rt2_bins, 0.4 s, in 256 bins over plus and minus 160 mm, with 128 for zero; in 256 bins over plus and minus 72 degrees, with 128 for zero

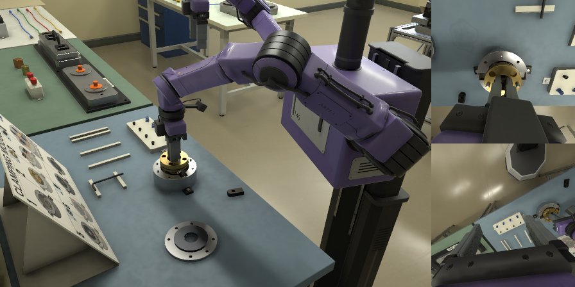R 345 -357 322, 0 0 -100, 0 100 0, 94. L 469 -102 79, 0 0 -100, 13 -99 0, 12. Base. Camera 593 786 680, -22 -82 -53, -97 25 2

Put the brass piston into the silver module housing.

0 128 128 128 128 128 128 0 129 129 121 128 128 129 173 128 128 128
